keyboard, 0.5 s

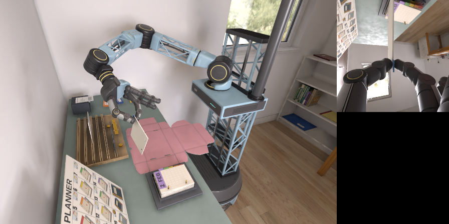R -122 409 583, 60 58 -56, 73 -10 68, 0, tips 0 -13 176, 30 115 165, 0 10 179, -30 114 166. Base. Camera 717, 2 55 84, 100 -3 0

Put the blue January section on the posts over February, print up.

> d72 f11 s78 k9 q3 l6
